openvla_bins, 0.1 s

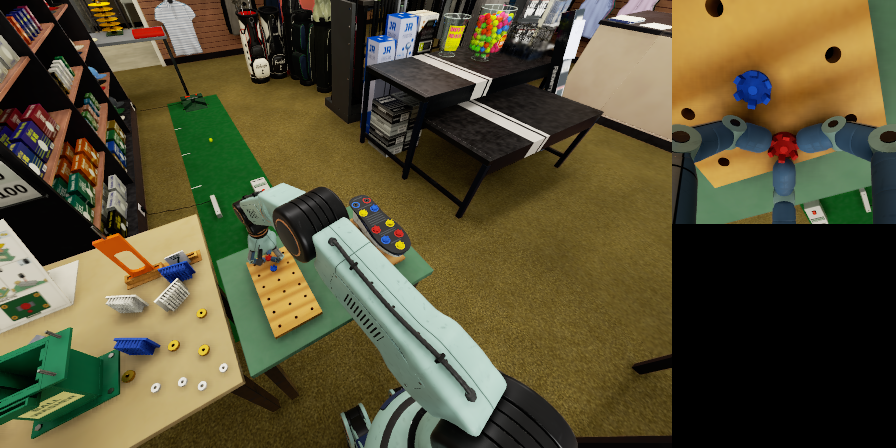R -239 123 895, 0 66 75, -92 -29 26, 22, tips 0 -19 132, 16 10 132, -16 9 132. Base. Camera 773, 0 -66 -76

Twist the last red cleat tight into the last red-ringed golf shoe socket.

128 128 128 128 128 128 38 128 128 128 128 128 128 129 128 128 128 128 128
